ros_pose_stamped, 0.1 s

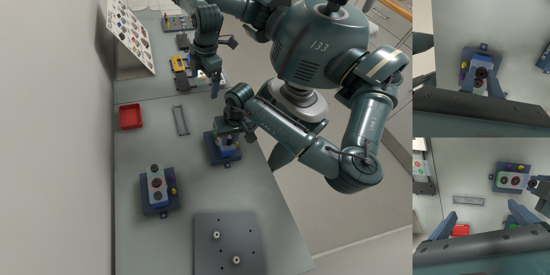R 401 -111 243, 0 0 -100, 3 100 0, 110. L 411 62 123, 0 0 -100, 94 -35 0, 24. Base. Camera 713 322 711, -35 -44 -83, -82 56 4
right_pose: {position: {x: 0.4014, y: -0.1109, z: 0.2428}, orientation: {x: -0.015, y: -1.000, z: 0.000, w: 0.000}}
right_gripper: {position: 0.1100}
left_pose: {position: {x: 0.4109, y: 0.0619, z: 0.1228}, orientation: {x: -0.821, y: -0.571, z: 0.000, w: 0.001}}
left_gripper: {position: 0.0244}
base: {forward: 0.0000, left: 0.0000, turn_left: 0.000}

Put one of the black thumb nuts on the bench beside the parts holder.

right_pose: {position: {x: 0.3993, y: -0.1021, z: 0.2340}, orientation: {x: -0.146, y: -0.989, z: 0.002, w: -0.004}}
right_gripper: {position: 0.0700}
left_pose: {position: {x: 0.4153, y: 0.0639, z: 0.1397}, orientation: {x: -0.821, y: -0.571, z: -0.001, w: 0.001}}
left_gripper: {position: 0.0000}
base: {forward: 0.0000, left: 0.0001, turn_left: 0.000}
